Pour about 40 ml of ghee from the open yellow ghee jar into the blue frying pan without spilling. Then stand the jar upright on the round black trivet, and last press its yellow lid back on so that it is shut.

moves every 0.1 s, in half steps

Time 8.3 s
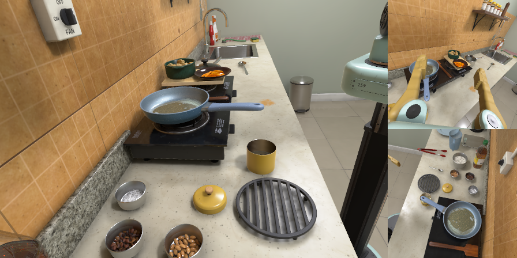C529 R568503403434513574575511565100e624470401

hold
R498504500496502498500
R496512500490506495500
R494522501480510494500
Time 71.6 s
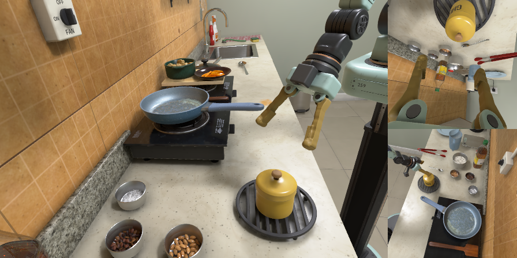C529 R538566346445577467551500414100e595480381

hold
hold
hold
hold
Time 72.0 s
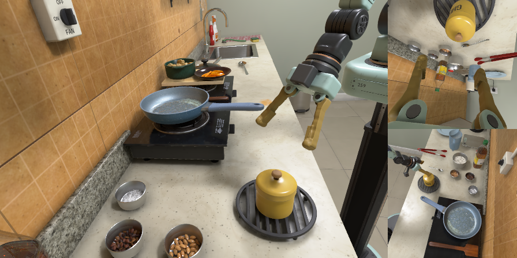C529 R538566346445577467551500414100e595480381

hold
hold
hold
hold
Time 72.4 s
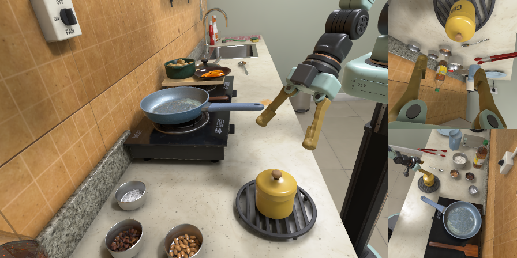C529 R538566346445577467551500414100e595480381

hold
hold
hold
hold
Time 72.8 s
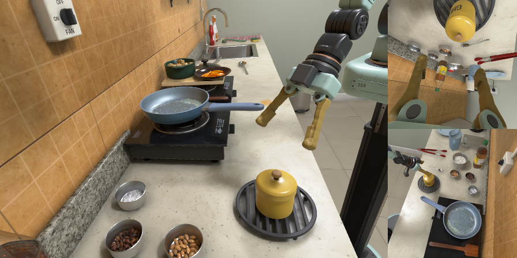C529 R538566346445577467551500414100e595480381

hold
hold
hold
hold
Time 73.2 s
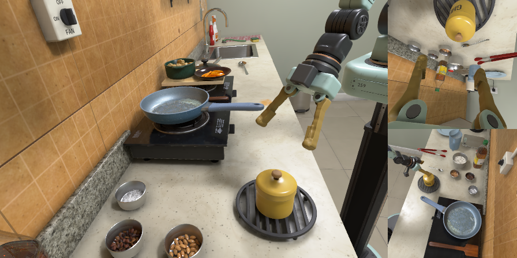C529 R538566346445577467551500414100e595480381

hold
hold
hold
hold
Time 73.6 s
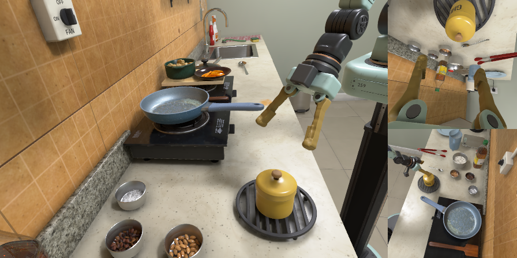C529 R538566346445577467551500414100e595480381

hold
hold
hold
hold
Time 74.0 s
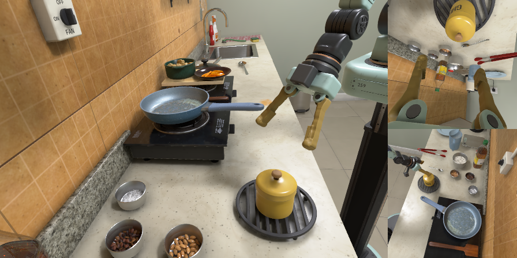C529 R538566346445577467551500414100e595480381

hold
hold
hold
hold
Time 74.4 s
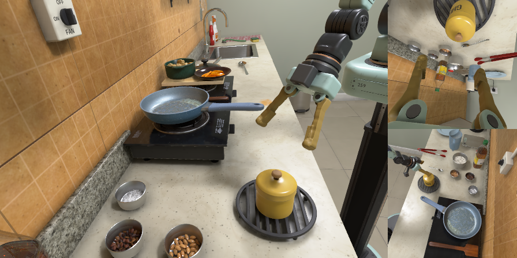C529 R538566346445577467551500414100e595480381

hold
hold
hold
hold
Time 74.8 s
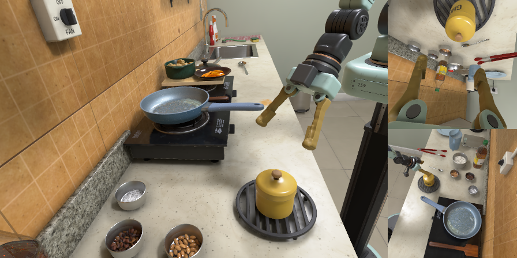C529 R538566346445577467551500414100e595480381

hold
hold
hold
hold
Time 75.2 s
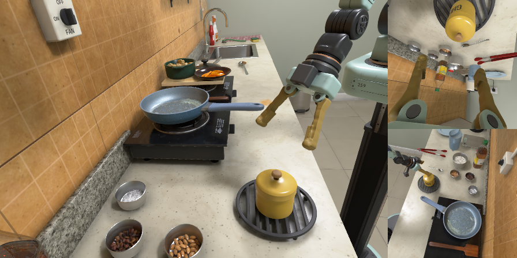C529 R538566346445577467551500414100e595480381

hold
hold
hold
hold
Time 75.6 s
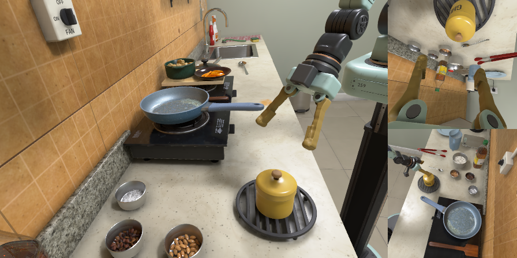C529 R538566346445577467551500414100e595480381

hold
hold
hold
hold
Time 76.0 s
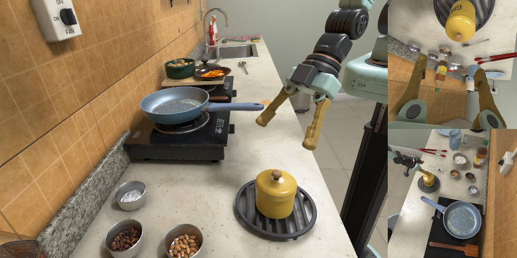C529 R538566346445577467551500414100e595480381

hold
hold
hold
hold
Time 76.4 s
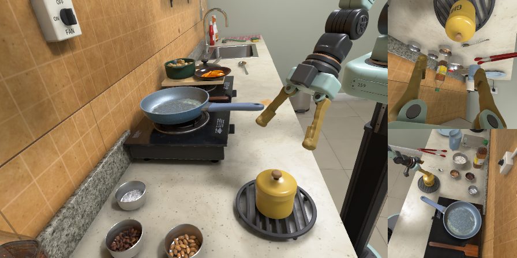C529 R538566346445577467551500414100e595480381

hold
hold
hold
hold
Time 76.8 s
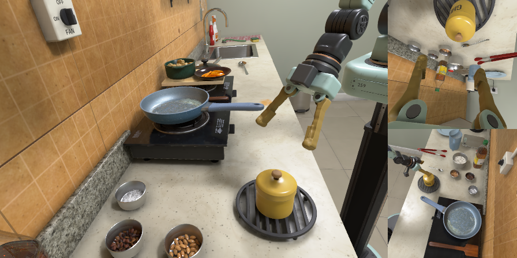C529 R538566346445577467551500414100e595480381

hold
hold
hold
hold
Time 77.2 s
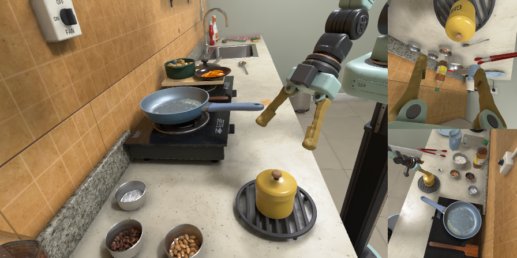C529 R538566346445577467551500414100e595480381

hold
hold
hold
hold
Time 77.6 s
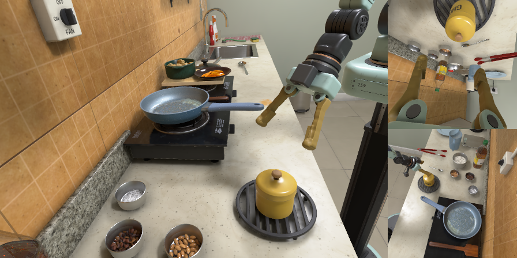C529 R538566346445577467551500414100e595480381

done
